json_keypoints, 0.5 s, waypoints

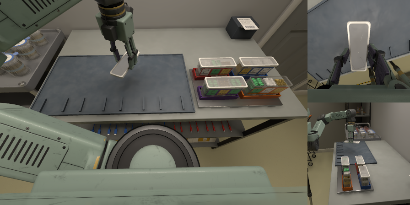R 580 97 131, 0 1 -100, -40 -92 -1, 51. Base. Head -1 60. Camera 223 -1 433, 50 -1 -87, -2 -100 0
{"arm": {"points": [580.0, 95.9, 251.4, 594.4, 129.3, 131.6, 566.3, 63.9, 131.1]}, "base": [0.0, 0.0, 0.000], "head": [-0.019, 1.046]}

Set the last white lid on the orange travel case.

{"arm": {"points": [553.6, -101.6, 254.0, 579.8, -79.8, 134.0, 526.5, -123.2, 134.1]}, "base": [0.0, -0.1, 0.000]}
